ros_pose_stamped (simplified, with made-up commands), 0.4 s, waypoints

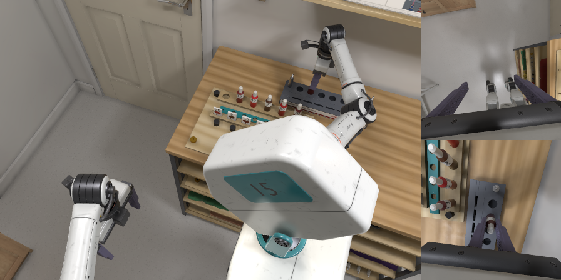R 83 -768 88, 0 0 -100, 2 -100 0, 26. L 432 86 307, 0 0 -100, 0 -100 0, 128. Base. Camera 128 234 1172, 19 -47 -86, -93 -38 0
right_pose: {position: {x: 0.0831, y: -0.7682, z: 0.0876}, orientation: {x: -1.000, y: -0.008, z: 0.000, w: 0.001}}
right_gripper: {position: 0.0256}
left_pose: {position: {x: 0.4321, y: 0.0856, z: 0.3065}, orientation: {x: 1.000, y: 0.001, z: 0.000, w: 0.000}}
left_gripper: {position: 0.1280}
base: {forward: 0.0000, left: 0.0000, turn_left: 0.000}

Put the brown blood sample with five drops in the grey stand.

right_pose: {position: {x: 0.0828, y: -0.7681, z: 0.0707}, orientation: {x: -1.000, y: -0.008, z: 0.000, w: 0.001}}
right_gripper: {position: 0.0435}
left_pose: {position: {x: 0.4322, y: 0.0857, z: 0.3065}, orientation: {x: 1.000, y: 0.001, z: 0.000, w: 0.000}}
base: {forward: 0.0001, left: 0.0000, turn_left: 0.000}
